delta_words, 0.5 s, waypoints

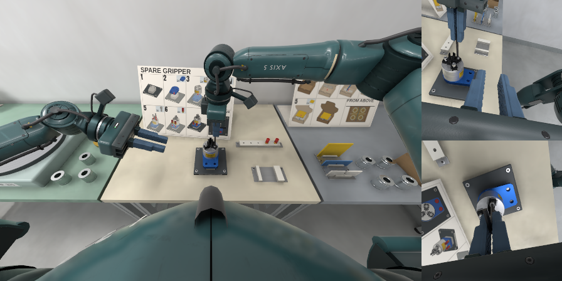R 18 323 330, -1 100 0, -12 0 -99, 4. L -131 283 243, 92 39 -2, -2 0 -100, 20. Base. Head 0 48. Camera 1346, 0 74 67, 100 0 0

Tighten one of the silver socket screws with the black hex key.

R left 2 down 1 near 2 cw 66 close 4 L away 1 B500500500 E500500
